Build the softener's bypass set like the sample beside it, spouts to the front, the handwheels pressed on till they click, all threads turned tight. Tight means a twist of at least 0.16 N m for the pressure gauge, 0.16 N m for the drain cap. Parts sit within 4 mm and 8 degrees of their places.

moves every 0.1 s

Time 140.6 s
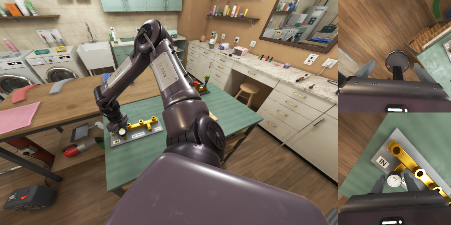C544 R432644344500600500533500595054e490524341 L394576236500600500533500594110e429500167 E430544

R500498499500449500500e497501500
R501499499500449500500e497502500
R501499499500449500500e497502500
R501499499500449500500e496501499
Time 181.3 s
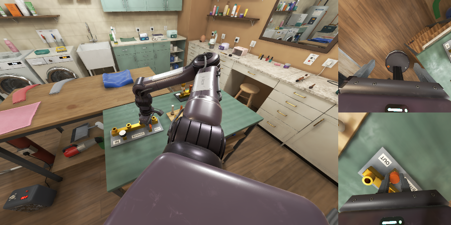C544 R469645360500600500465500406027e536546350 L394576235500600500533500594110e429500167 E430544

R502498499500552500500
R502498498500549500515
R502498498500531500500
hold
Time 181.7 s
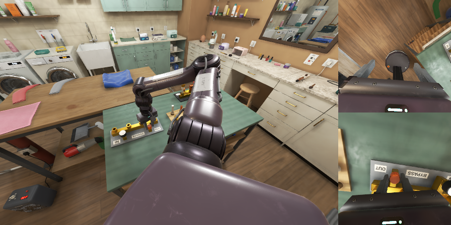C544 R469645360500600500420500440040e536548350 L394576235500600500533500594110e429500167 E430544

hold
R501499499500500500500
hold
hold
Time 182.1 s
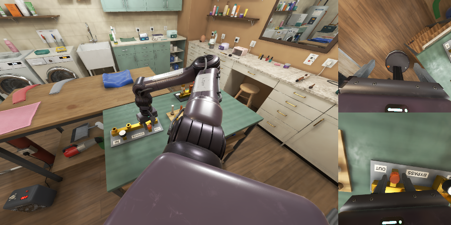C544 R469645360500600500420500440042e536548350 L394576235500600500533500594110e429500167 E430544

hold
hold
R501499498500477500500
R501499498500455500500e497498501
R501499499500448500500
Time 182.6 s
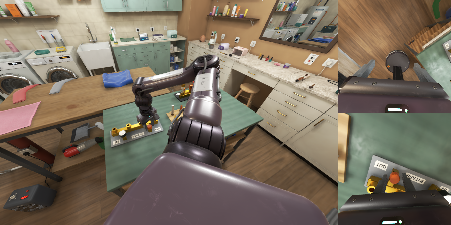C544 R468645359500600500444500417042e536547350 L394577235500600500533500594110e429500167 E430544

R501499499500447500500
R501499499500447501500
R502498499500447501500
R502498498500447500500
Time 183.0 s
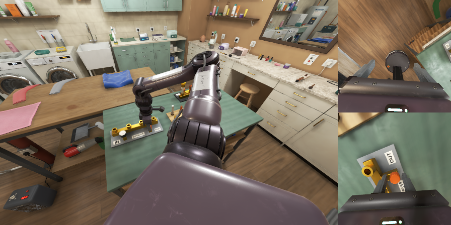C544 R469646360500600500522500402042e535545350 L394577235500600500533500594110e428500167 E430544

R501499498500448500500
R502499499500448500500e494490499
R501498499501447501500
R501498498500447501500
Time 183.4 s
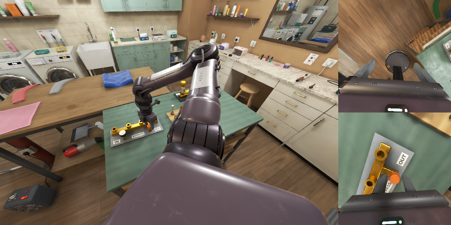C544 R469645360500600500586500448042e533539349 L394576235500600500533500594110e429500167 E430544

R501499499500447500500
R501499499500447500500
R501499499500448500500
R501499499500448501500e489483497
